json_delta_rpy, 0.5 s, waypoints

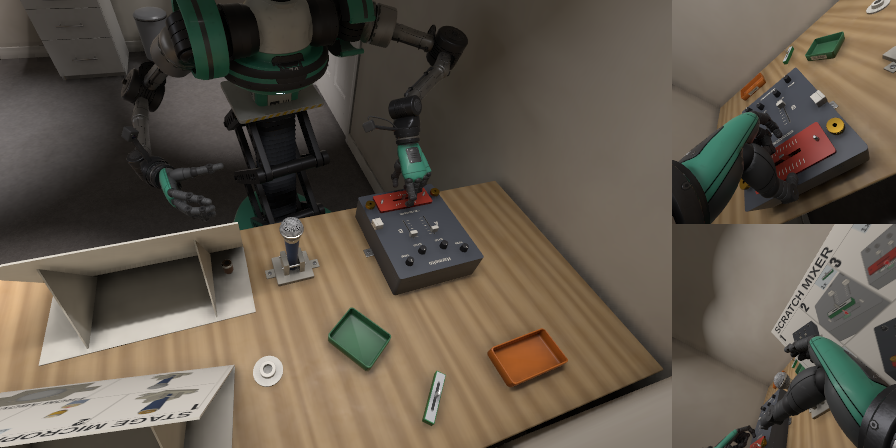R 393 -299 213, 45 88 16, 89 -46 0, 96, tips 15 -12 123, 21 106 124, 4 106 125, -13 107 122, -28 104 102. L 502 151 100, 2 -1 -100, -99 17 -2, 40, tips 14 -9 116, 15 -84 117, 6 -44 74, -10 -40 66, -21 -39 59. Base. Camera 983 -368 744, -54 36 -76, 48 88 8

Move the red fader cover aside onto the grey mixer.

{"right": {"position": {"x": 0.0, "y": -0.1, "z": -0.1}}, "left": {"position": {"x": 0.2, "y": -0.1, "z": -6.9}, "rotation": {"roll": 0.0, "pitch": -0.1, "yaw": -0.2}, "thumb": {"thumb_x": 0.7, "thumb_y": 0.4, "thumb_z": 0.4}, "index": {"index_x": 0.1, "index_y": -0.1, "index_z": 0.4}, "middle": {"middle_x": 0.0, "middle_y": 0.0, "middle_z": 0.1}, "ring": {"ring_x": -0.1, "ring_y": -0.4, "ring_z": 0.0}, "little": {"little_x": 0.2, "little_y": 0.0, "little_z": 0.1}}, "base": {"forward": 0.1, "left": 0.0, "turn_left": 0.0}}
